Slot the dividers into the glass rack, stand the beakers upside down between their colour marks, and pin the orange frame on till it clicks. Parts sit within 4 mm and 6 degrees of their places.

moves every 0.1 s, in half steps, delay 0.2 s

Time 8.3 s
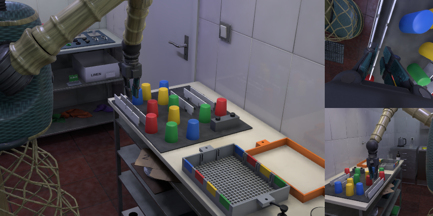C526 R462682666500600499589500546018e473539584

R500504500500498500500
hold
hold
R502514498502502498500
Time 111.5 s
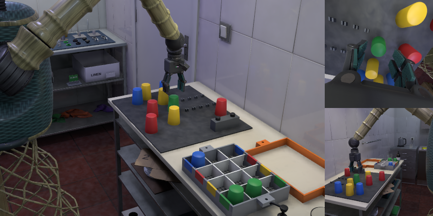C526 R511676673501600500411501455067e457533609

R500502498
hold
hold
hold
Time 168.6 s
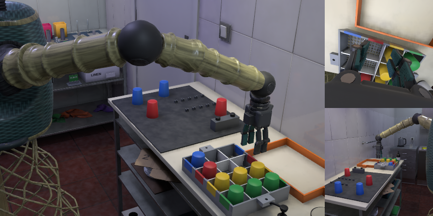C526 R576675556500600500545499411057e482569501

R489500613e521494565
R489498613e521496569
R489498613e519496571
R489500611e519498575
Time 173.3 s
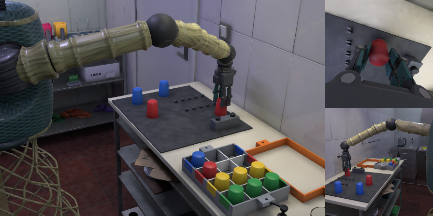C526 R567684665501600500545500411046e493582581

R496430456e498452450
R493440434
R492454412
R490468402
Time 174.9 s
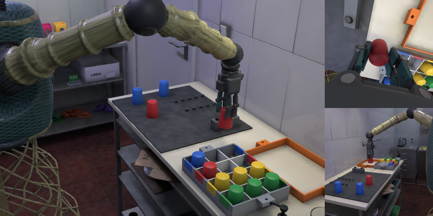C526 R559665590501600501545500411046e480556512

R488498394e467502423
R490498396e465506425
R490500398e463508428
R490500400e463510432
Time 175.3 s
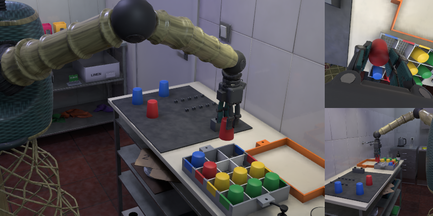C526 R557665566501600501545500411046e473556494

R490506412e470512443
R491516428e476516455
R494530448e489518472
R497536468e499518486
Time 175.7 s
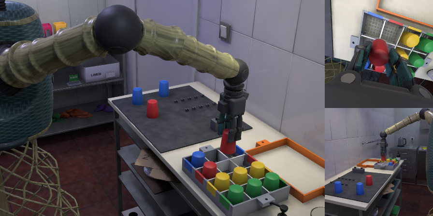C526 R554667544501600501545500411046e465559480

R497532486498500500500e504512496
R498524496e506510500
hold
hold
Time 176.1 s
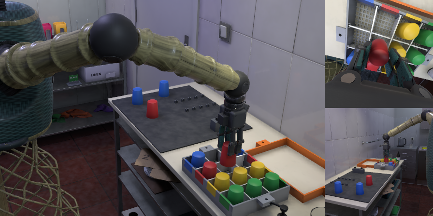C526 R554675539500600500545500411046e466562479

R498498502
hold
hold
hold
hold
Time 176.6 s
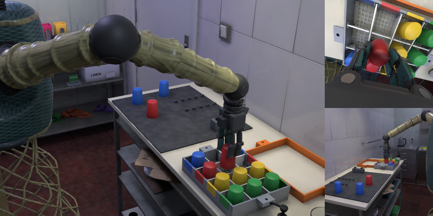C526 R554675539500600500545500411046e466562479

R498498504
hold
R500498502
hold
hold
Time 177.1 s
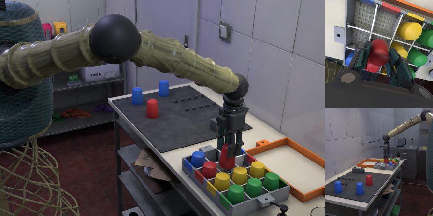C526 R554675539500600500545500411046e466562479

R498514502
R498530502
R500544502
R500550502e514524505
R498540500
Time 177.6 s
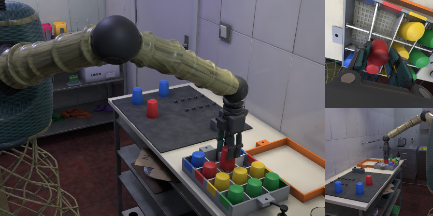C526 R554681539500600500545500411046e468564480

R498526500
R498512502
R498506502
R500502502
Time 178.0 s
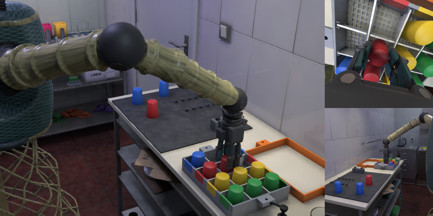C526 R553688539500600500545500411046e470567481

R500502500500500500510
hold
hold
R500498502
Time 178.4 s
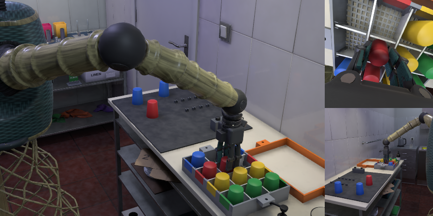C526 R554688539500600500545500411057e470568481

hold
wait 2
R498474502
R498452504
R491446512e486478495
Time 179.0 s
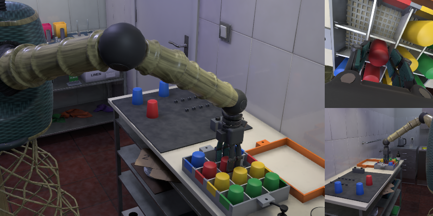C526 R554687539500600500545500411056e469567481

R483456527e490480498
R472470549e499476514
R461482570e505474526
R451490584e509476534
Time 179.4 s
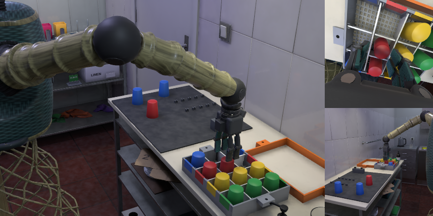C526 R551677543501600500545500411056e467561481

R448494592500500500511e514474539
R446498592e516476545
R448500592e518478549
R448500592e518478553
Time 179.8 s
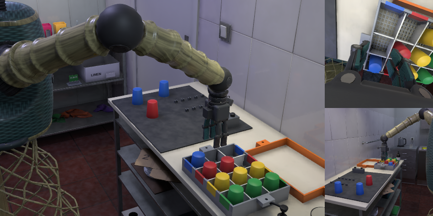C526 R541676562501600500545499411064e470555490

R446498594e518478557
R446500592e519480559
R448500592e517480563
R448498592e517480565
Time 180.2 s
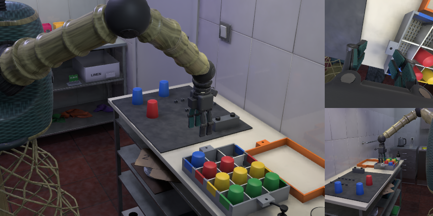C526 R529676583501600499545499411067e474550503

R448498592e515482567
R446498592e515484571
R446500592e513486574
R446500594e511486578
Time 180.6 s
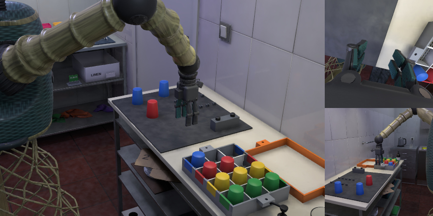C526 R516676606501600499545499411067e477546519

R446502592e509488580
R448500592e507490580
R448498590e505492580
R448498592e503492582
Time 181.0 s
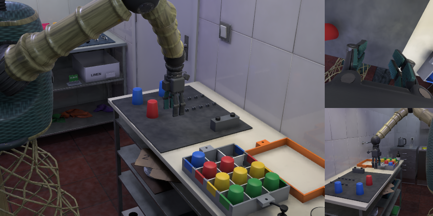C526 R506676624501600499545499411067e479542537

R448500590e499494582
R452500586e497496578
R455500578e497498570
R461500566e496500558
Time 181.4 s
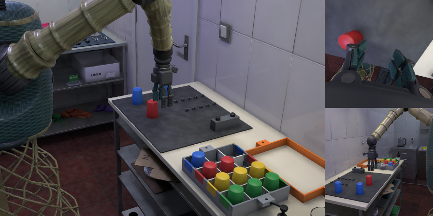C526 R493676646501600499545499411067e479541556

R468500551
R479498535
R489498520
R494500510
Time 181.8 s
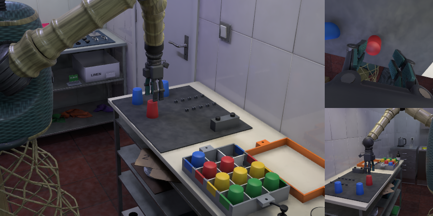C526 R487676657501600500545499411067e478541567

hold
hold
hold
hold
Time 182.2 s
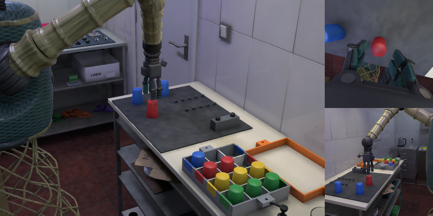C526 R486676659501600500545500411067e478541569

hold
R500500498
hold
R500500500
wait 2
R500518500
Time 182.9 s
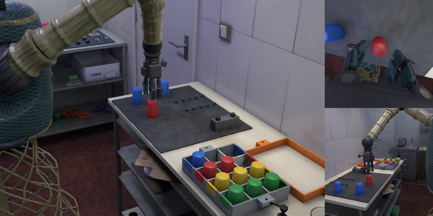C526 R486676659501600500545500411067e478541568

R500536500
R500544500e515526513
R500542500e515526513
R498534500e509518514
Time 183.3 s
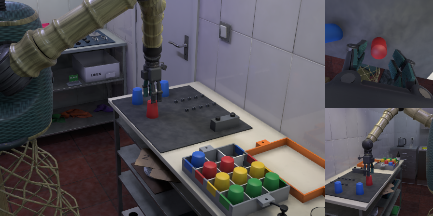C526 R486682659501600500545500411067e480544571

R498522500e504510510
Re502504504
R500502500
hold
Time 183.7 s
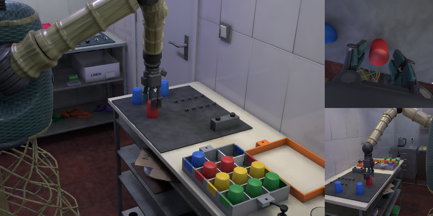C526 R486688659501600500545500411067e481547573

R500500500500500500476
hold
hold
hold
hold
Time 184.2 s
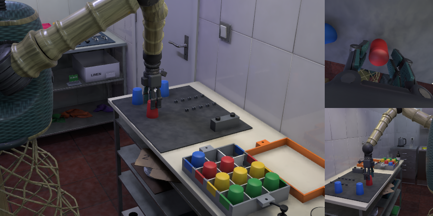C526 R486687659501600500545500411046e481547573

hold
R500492500500500500497
R500478500500500500497
R504460494500500500497
R509444486
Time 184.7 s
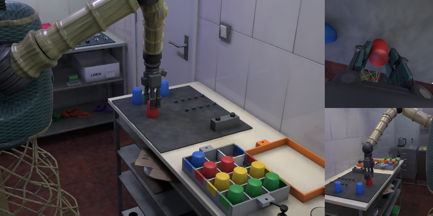C526 R486685659501600500545500411046e480546572

R525440469e491476440
R542450446e499486420
R557462428e500492410
R565474417e502498410
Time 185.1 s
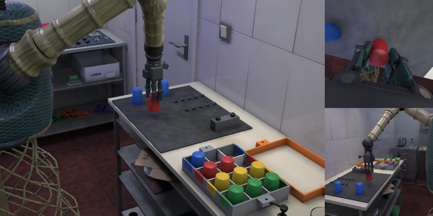C526 R491674652501600500545500411046e479541560

R564486413e502506412
R566492413e500510416
R566498413e499514420
R566498413e499516424
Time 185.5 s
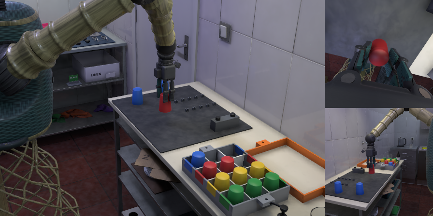C526 R504670635500600500545500411046e479542540

R566500413e497518426
R566500413e495518430
R566500411e493520432
R568498413e493520436
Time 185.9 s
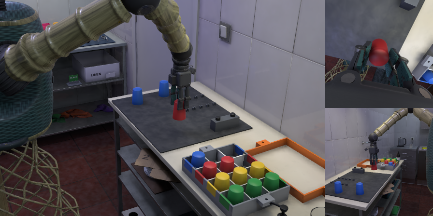C526 R519670616500600500545500411046e478546523

R566500413e493522440
R566500413e492522444
R566500415e492524448
R566498413e492524452
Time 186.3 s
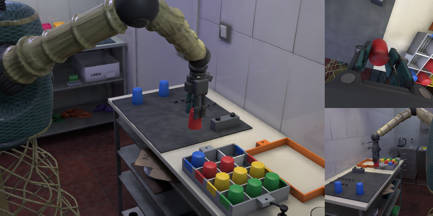C526 R533670596500600500545500411046e477551509

R566498413e494524456
R566500413e494526460
R566500415e497526466
R566500415e497526470
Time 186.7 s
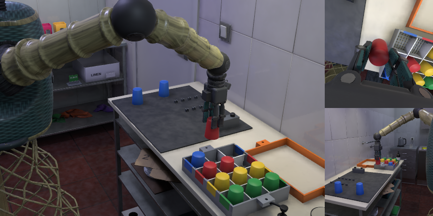C526 R550670574500600500545500411046e475557498

R563498417e499526474
R557498426
R547502438
R536506454
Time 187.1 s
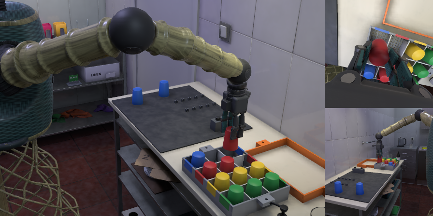C526 R563670557500600500545500411046e475563492

R523512471
R511516486
R504516496
hold
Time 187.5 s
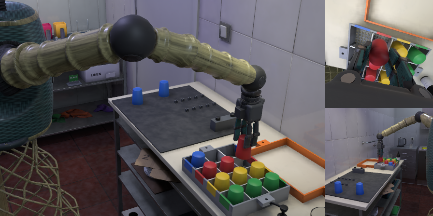C526 R570672548500600500545500411046e476566492

hold
hold
hold
hold
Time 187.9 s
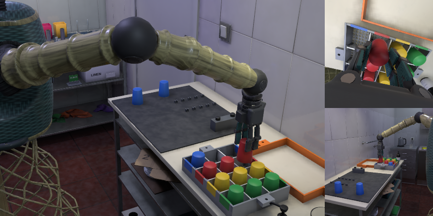C526 R570674547500600500545500411046e476566492

hold
R498498502
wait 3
R498514502e504512498
R498532500e508520500
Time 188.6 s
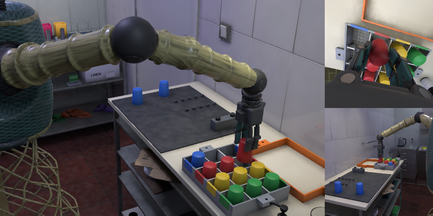C526 R570674548501600500545500411046e476566492

R500550500e512526503
R500556500
R498544502
R498526502
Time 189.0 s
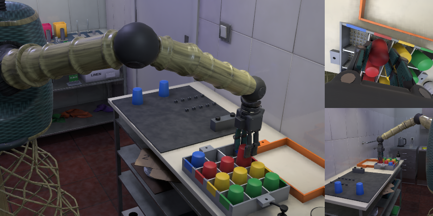C526 R570684547500600500545500411046e479571493

R498512502
R498508500
hold
R500502500500500500511
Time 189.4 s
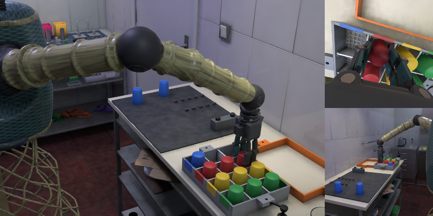C526 R570688547500600500545500411046e480573493

R500500502
hold
R498498502
hold
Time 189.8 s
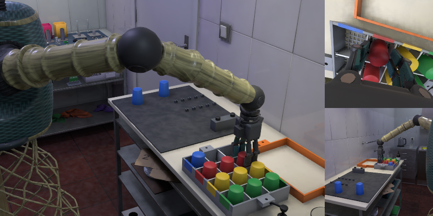C526 R570688548500600500545500411057e480573494

hold
hold
R500474500
R498452502
R491448514e488478493
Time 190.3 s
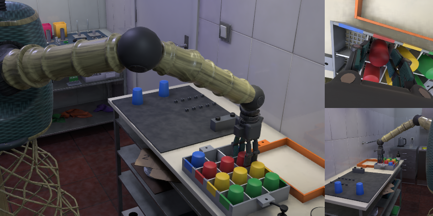C526 R570685547500600500545500411057e479572493

R479458529
R466470547
R453480568
R441488583e501472524
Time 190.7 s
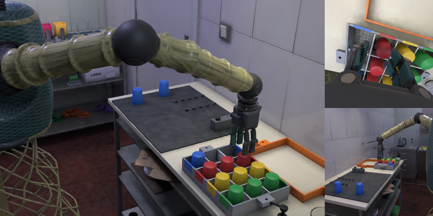C526 R566677553501600500545500411057e477566493

R438492589500500502510e503476528
R436498591e505476534
R436500591e508474540
R436498591500500500500e508474544
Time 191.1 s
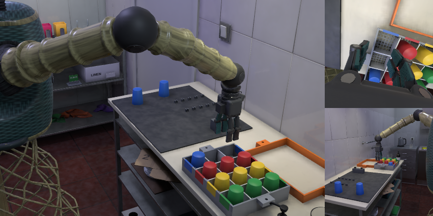C526 R551676575500600500545500411067e477560500

R436498591e508478546
R436500591e508480550
R438500591e508476556
R438500591e508478558
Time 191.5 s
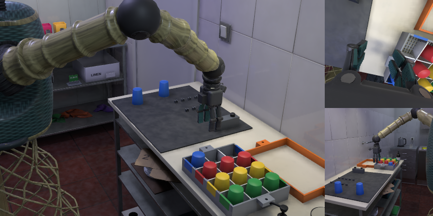C526 R539676592501600499545499411067e479554511

R436498591e509480560
R436498589e507480564
R436498589e507482568
R436500589e505486570
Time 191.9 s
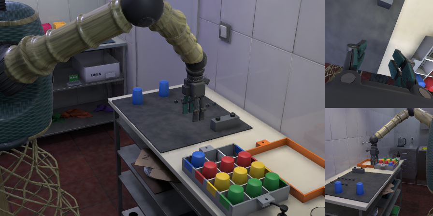C526 R525675612501600499545499411067e481549525

R438500591e503486574
R436500591e501486576
R436498589e501488576
R436498591e499490578
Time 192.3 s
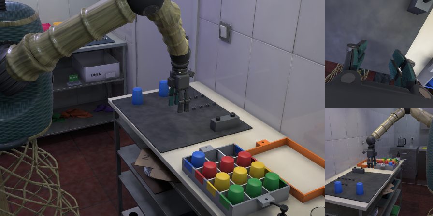C526 R509676635501600499545499411067e482546542

R438500589e495492580
R438502589e493494580
R436500589e490496585
R436498591e487498583
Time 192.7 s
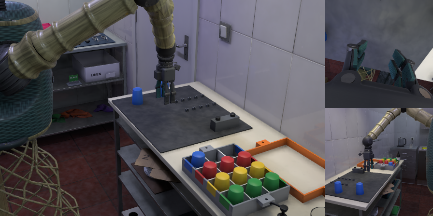C526 R495676655501600499545499411067e481543560

R436500591e485500581
R436500589e483502581
R438500589e481504581
R442500585e481504577
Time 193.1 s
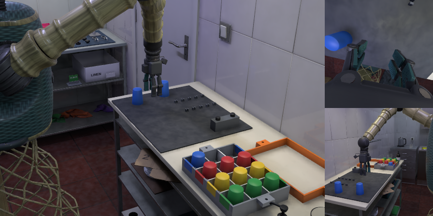C526 R483676672501600499545499411067e477543579

R443500578e479506571
R453500566e480506559
R464498552e486506545
R475500535
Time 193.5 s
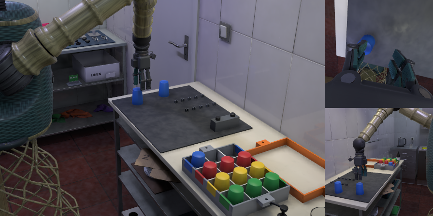C526 R470676691501600499545499411067e472545596

R485502521
R492502508
R498500502
hold
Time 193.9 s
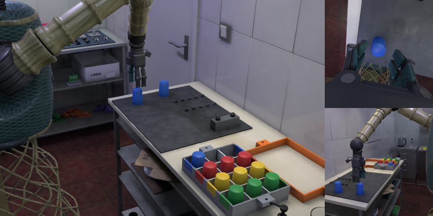C526 R467676695501600500545499411067e471545601

hold
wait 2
R500500498
hold
hold
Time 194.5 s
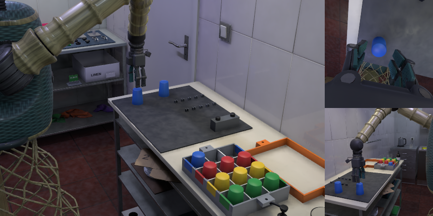C526 R467676695501600500545500411067e471545601

hold
R498516500
R498534500
R500544500e507526516
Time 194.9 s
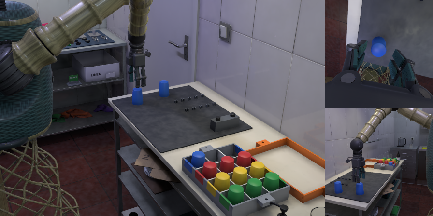C526 R467678695501600500545500411067e471546601

R500544500e509526514
R500534500
R500520500
R498510500
